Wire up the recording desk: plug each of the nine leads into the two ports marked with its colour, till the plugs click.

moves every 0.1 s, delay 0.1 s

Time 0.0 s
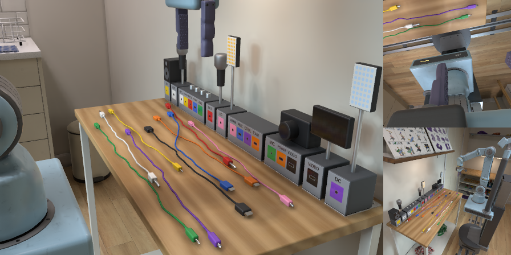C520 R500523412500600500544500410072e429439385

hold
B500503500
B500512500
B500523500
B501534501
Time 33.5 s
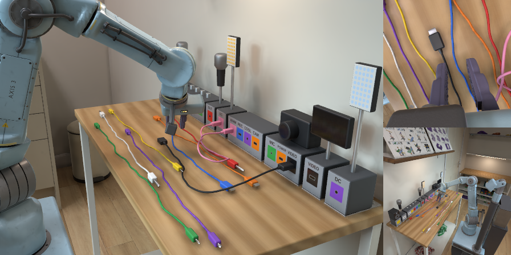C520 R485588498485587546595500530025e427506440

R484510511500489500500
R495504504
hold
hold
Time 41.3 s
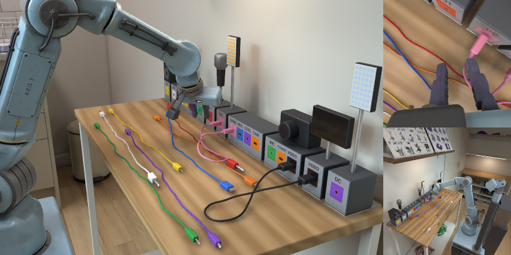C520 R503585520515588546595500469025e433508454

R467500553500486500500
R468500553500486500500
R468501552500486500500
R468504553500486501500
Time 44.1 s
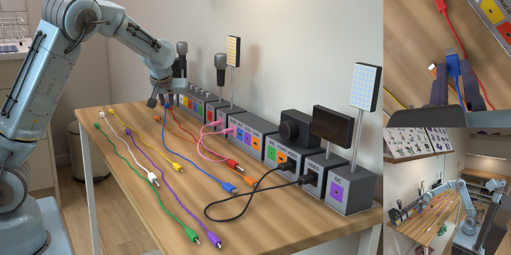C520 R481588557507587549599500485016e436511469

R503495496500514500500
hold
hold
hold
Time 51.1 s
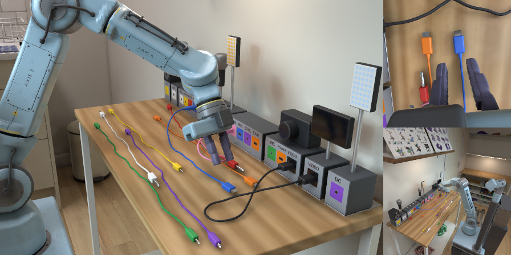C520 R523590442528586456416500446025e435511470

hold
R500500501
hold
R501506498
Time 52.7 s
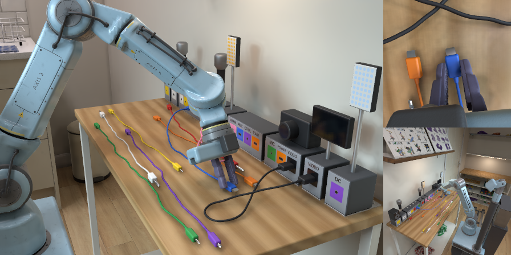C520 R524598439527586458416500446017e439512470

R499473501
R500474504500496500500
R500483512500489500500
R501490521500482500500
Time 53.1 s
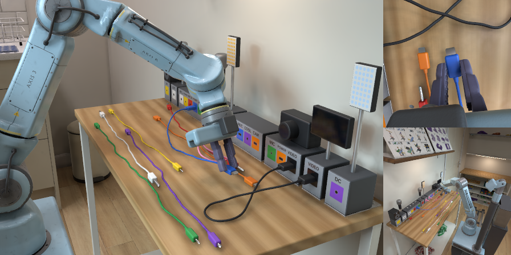C520 R524588440529586459418500442017e434509468

R501494527500477500500
R501497530500475500500
R501499532500474500500
R501499532500474500500
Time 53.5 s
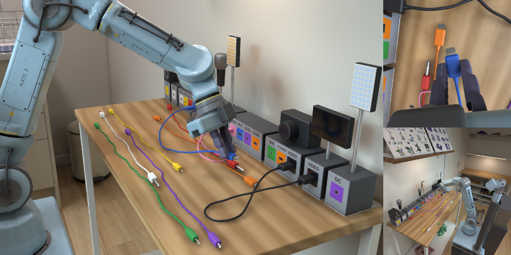C520 R524586452541587471443500418017e428507465

R500500532500474500500
R500500533500474500500
R500500533500474500500
R500500532501474500500
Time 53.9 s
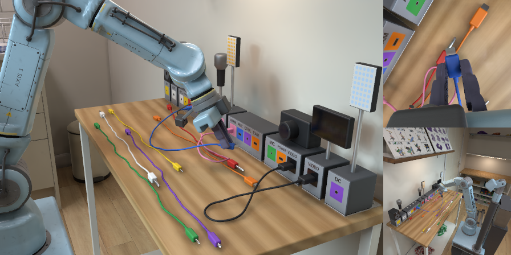C520 R524586466549587489479499402017e425506462

R499500532501474500500
R499501532500474499500
R499503532500474499500
R499506531500475500500
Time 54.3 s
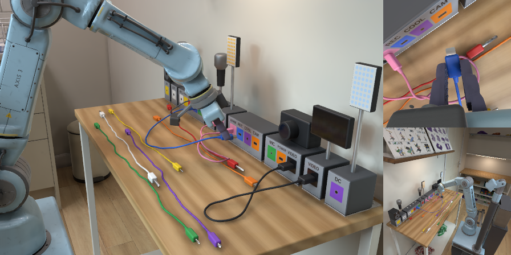C520 R524586480550586508517500401017e426506459

R499509527500478500500
R502510521500485500500
R507509512
R507507506
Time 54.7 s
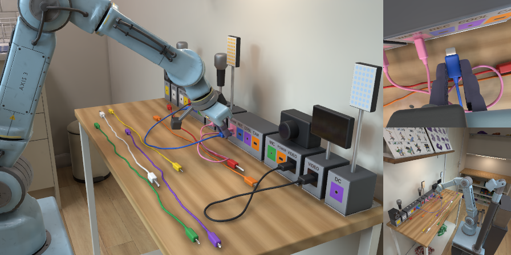C520 R524590491546586521543500410017e432507459

R504503502500500500500
R501500500
hold
hold
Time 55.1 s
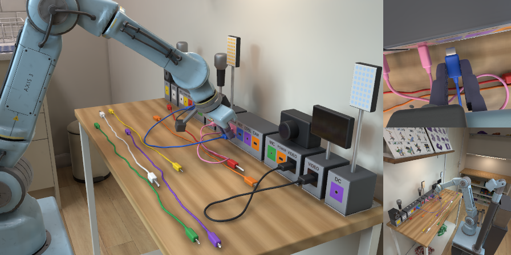C520 R526591492545586521543500410017e433508459

hold
R502501501
R505501502
R507501503
R508500503
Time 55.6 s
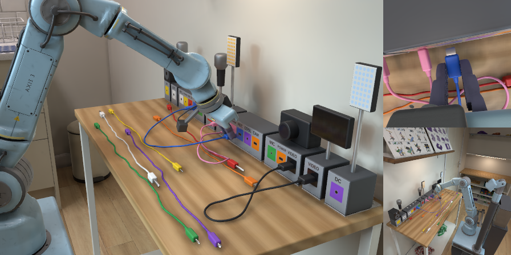C520 R528591492545587521543500410017e434509460

R510500504
R512502505
R514503506
R516504507
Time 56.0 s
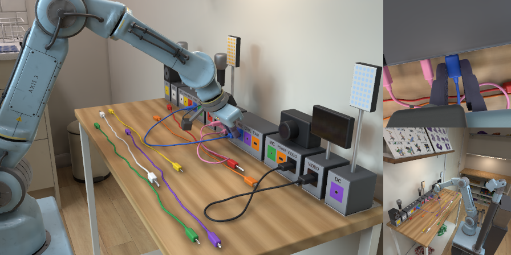C520 R530591494544587521542500409017e437510461

R515504506
R514504506
R508502503
R503501501
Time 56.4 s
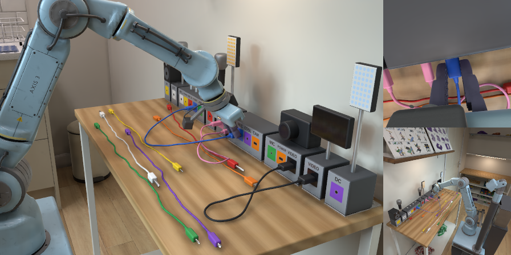C520 R530591494544588520542500409017e437510461

R501500500
hold
hold
R501500500500500499510
R501500500500500499505
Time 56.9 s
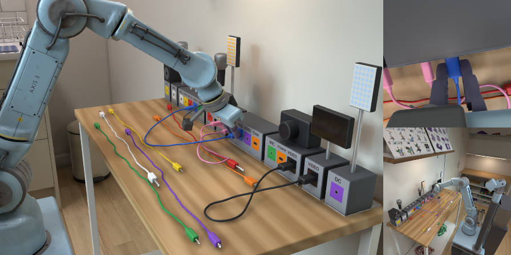C520 R530591494545587521542500409017e437510461

hold
hold
hold
hold
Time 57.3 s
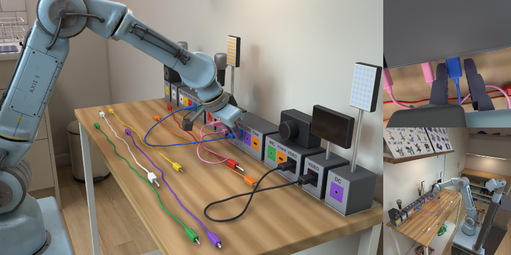C520 R530591494546587521542500409022e437510461

R499496499
R496489498
R495485493500504500500
R499488486500512500500
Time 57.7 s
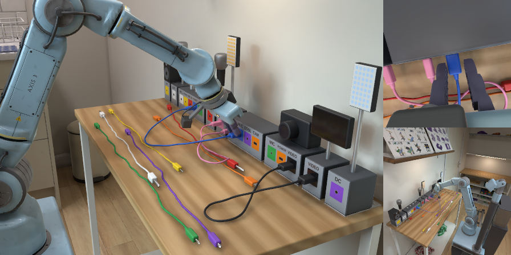C520 R529588492546586520540500408022e434508460

R503493480500519500500
R505495475500524499500
R506498471500527499500
R506500470500527500500
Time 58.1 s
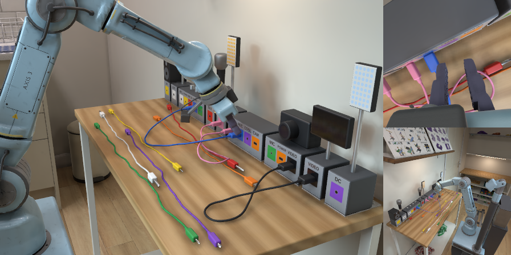C520 R531585482551586504508499400022e431508464

R506500470500528500500
R505500470500528499500
R505500470500527499500
R505500470500528499500
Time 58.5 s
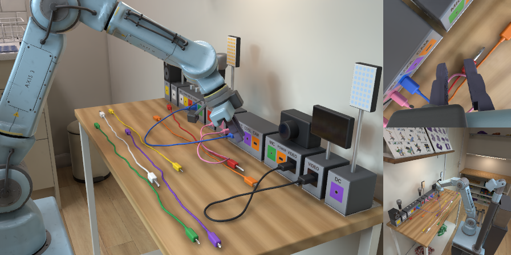C520 R534585469549585483468500405022e433509469

R504501471500528500500
R503501471500528500500
R504502470499527500500
R504505471499527500500
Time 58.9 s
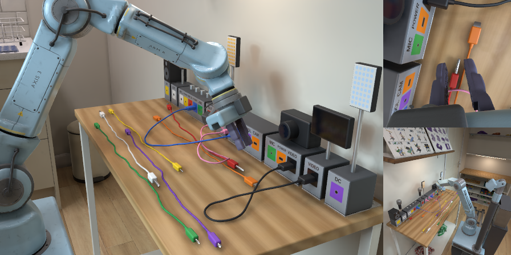C520 R535585456539585464432500427022e438513475

R503510473499526499500
R502515478499523499500
R501514486500515500500
R501507494500506500500
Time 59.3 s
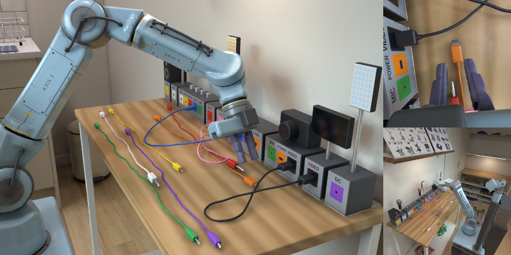C520 R537590447526584453412500452022e446519479

R500501497500502500500
hold
hold
R501513497502498501500
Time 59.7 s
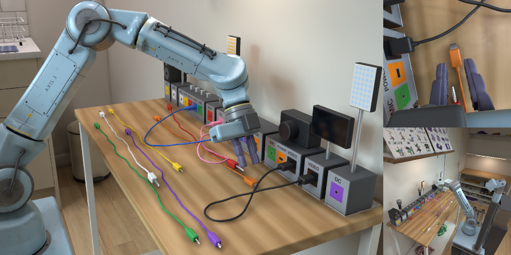C520 R537591446525584453411500454022e447519479

R503524494504498502500
R503523495503498502500
R501513499501499501478
hold
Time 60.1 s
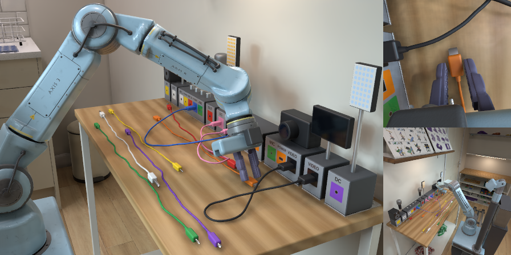C520 R537599444524587456412500452022e451521478

R500502500
hold
hold
hold
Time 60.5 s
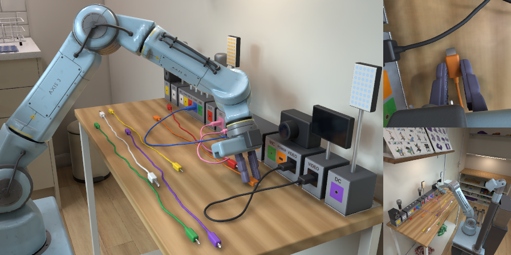C520 R537599444524587456412500452017e451521478

R500499501
R499492502
R499483502
R499472501
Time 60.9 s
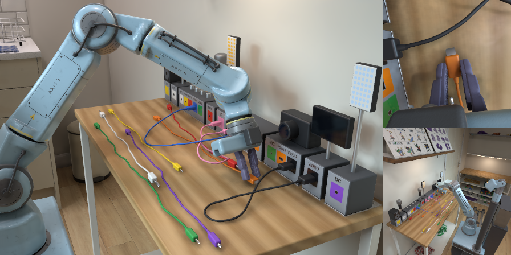C520 R537596445524587456412500452017e449520478

R500466499500499499500
R504469494500492499500
R510476487500484500500
R514477481500478500500
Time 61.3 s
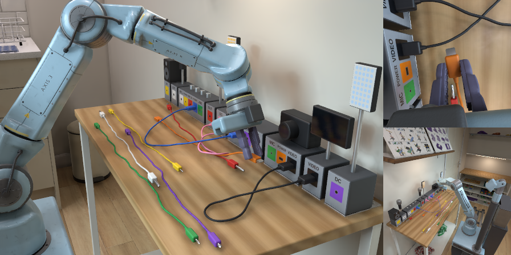C520 R539583443529587460419500442017e445516473

R516473478500474499500
R517472477500473499500
R517473477500473500500
R517472478500473500500
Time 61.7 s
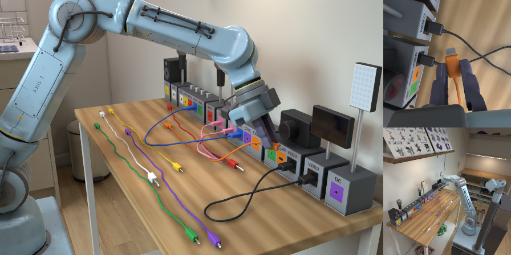C520 R547572433542587474447500415017e445514459

R516476481500473499500
R509496499500472499500
R499517518500473500500
R491526529499473500500
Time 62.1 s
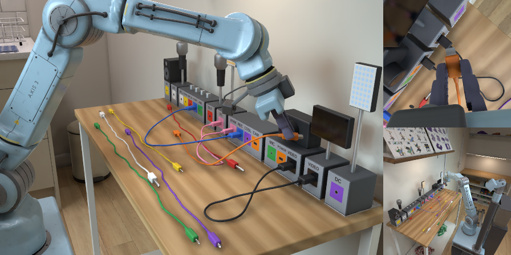C520 R550570432549587493486500401017e444513449

R487529529499473500500
R485529528500473500500
R485531528500473500500
R489529527500476500500
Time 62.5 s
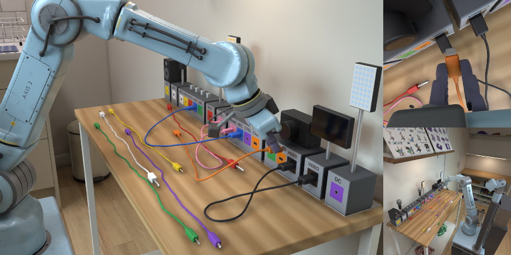C520 R544582444548587512526500403017e441512445

R493527524500480500500
R501519516500489500500
R507510508500496500500
R507504504
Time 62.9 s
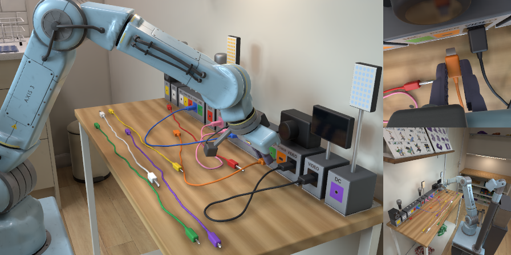C520 R544591451545587521543499410017e445514442

hold
R500499500
hold
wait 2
R502500501
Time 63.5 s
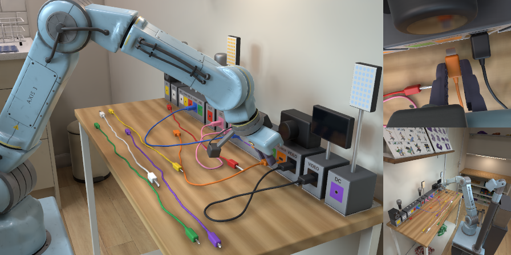C520 R544591452545587521543500410017e445514443

R505501502500501500500
R507501503
R508501503
R510501504
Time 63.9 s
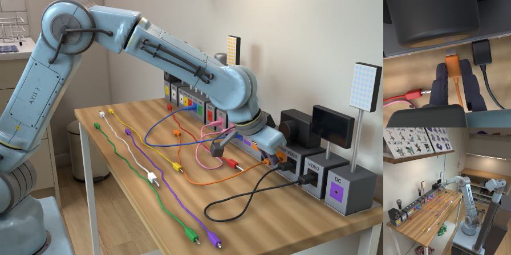C520 R547591453545587521543500410017e447515443

R511502505
R514503506
R516504507
hold
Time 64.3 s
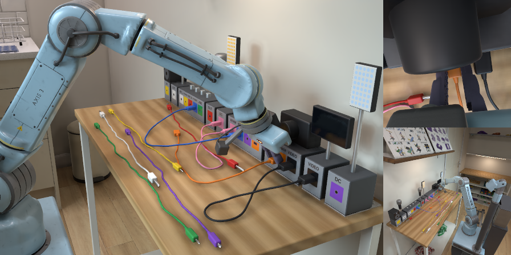C520 R549591454544588520542500409017e450517444

hold
R508502503
R502501501
R501500500
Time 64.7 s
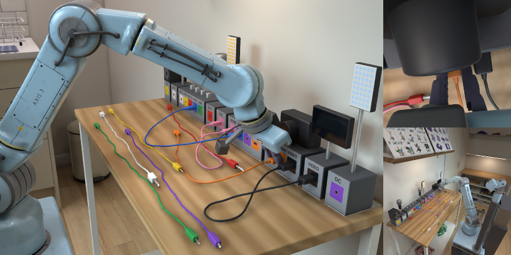C520 R549591454544587520542500409017e449516444

hold
hold
R501500501500499499510
R501500501500499499505
hold
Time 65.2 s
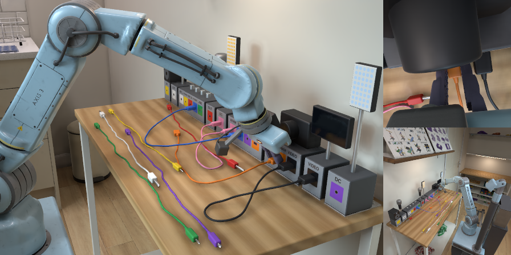C520 R549591454545587521543500410020e449516444

R500500499500500500500
R498496499
R495489498
R488486504500496500500
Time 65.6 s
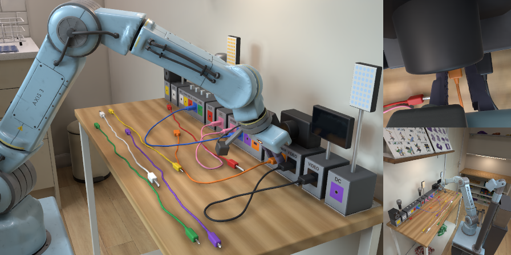C520 R549590454545587521543500410022e448516444

R481488518500489500500
R472493533500482500500
R464496542500477500500
R459497547500474500500
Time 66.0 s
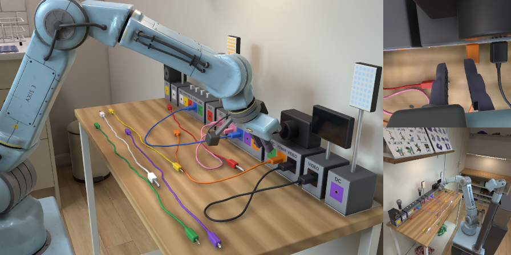C520 R539586463540587529559500419022e440511444

R458499549500474501500e482492501
R458500548500474501500e485493502
R458501548500473501500e487494505
R458501548499474500500e489495507
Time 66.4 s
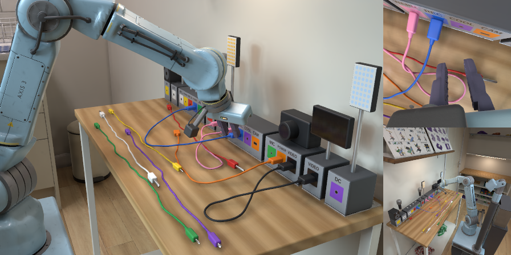C520 R521585484526587542585500448022e433508446

R457501549500474500500
R458501547500474501500
R458505547500474501500
R462509542500476500500
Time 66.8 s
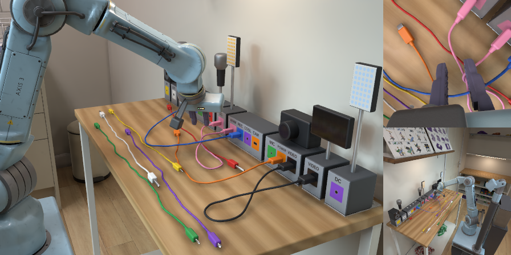C520 R502586505507587548599500485022e430507449

R468514534500479500500
R479514522500486500500
R491507510500494501500
R498501502
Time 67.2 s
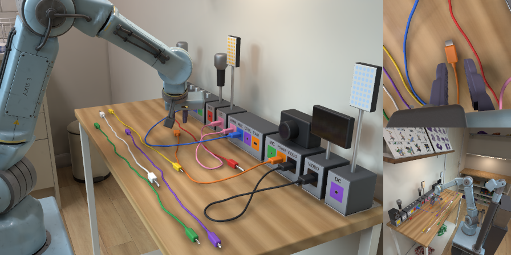C520 R490591517495587548599500511022e433508451

R500500500500500500500
hold
hold
R500512503501500500500
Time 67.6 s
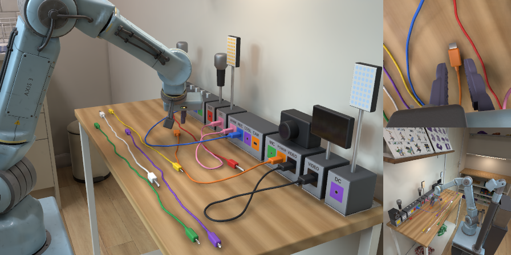C520 R490591517494587548599500512022e433508451

R500523507502499500500
R500522505
R500513501500500500478
R500506500
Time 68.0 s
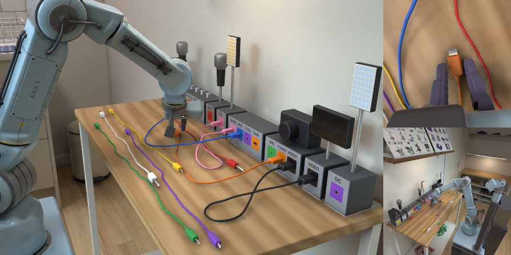C520 R489598519494587550599500513022e438510451

R500503500500500500500
hold
hold
hold
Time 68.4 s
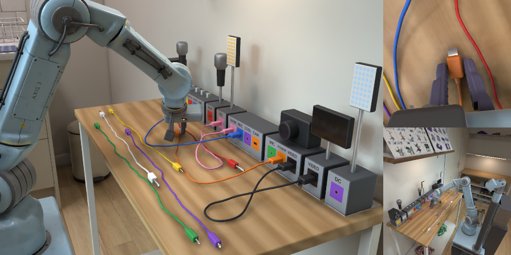C520 R489600519494587550599500513018e438510451

hold
hold
R501498500
R501491499
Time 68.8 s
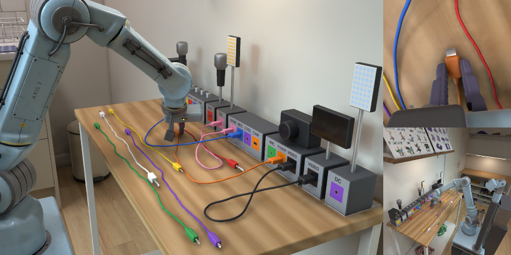C520 R489600519494587550599500513017e438510451

R501483496500501500500
R507475490500508500500
R516471483500515500500
R523476476500521500500
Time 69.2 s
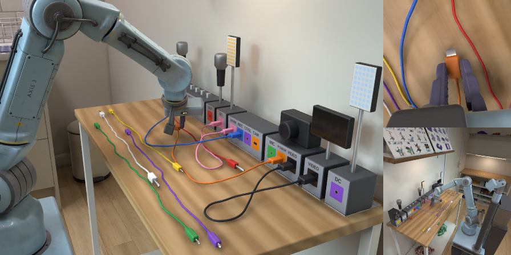C520 R492591516498587550600500505017e431507451

R528485470500525500500
R530493468500526500500
R530498468500526500500
R530500468500526500500
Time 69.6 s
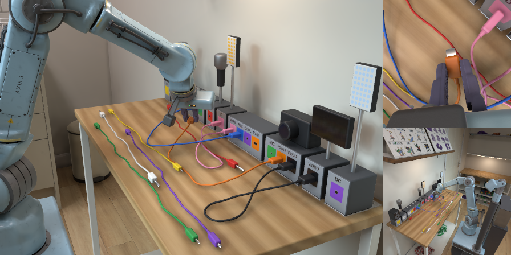C520 R504586504515587548595500469017e428506450

R530500467500526500500
R529500468500525500500
R529500468500525499500
R529503467500526499500
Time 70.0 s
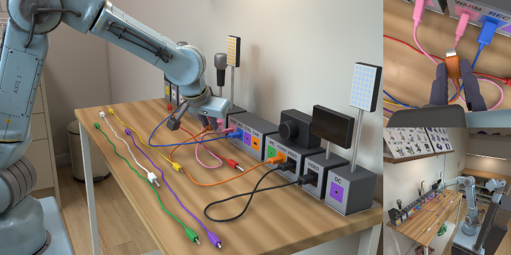C520 R517586489532587538576501435017e429506449

R528506468500526500500
R526508470500523500500
R522510476500518500500
R518509487499511500500
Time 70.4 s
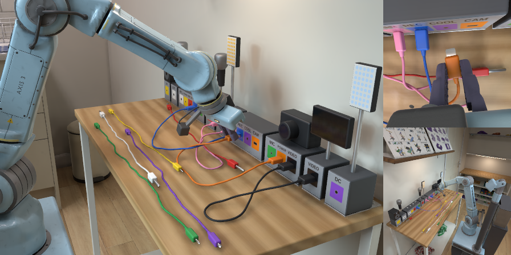C520 R529588476544586525549500413017e434508451

R513507499
R506504502
R502502501
hold
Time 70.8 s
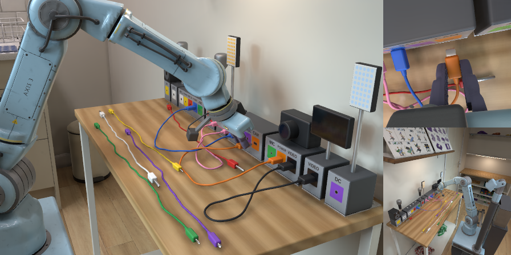C520 R533591475545587521543500410017e437510452

hold
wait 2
R503500501500501500500
R505501502
R507501503
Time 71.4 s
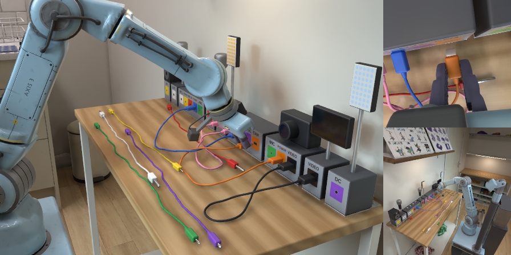C520 R535591475545587521542500409017e438510452

R508501504
R510501505
R512501505
R515503506
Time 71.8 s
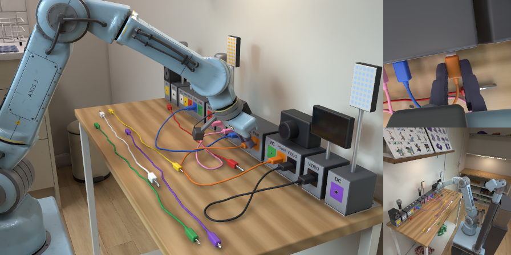C520 R537591477544587520542500409016e441512453

R517504507
R514504506
R513503506
R508502503
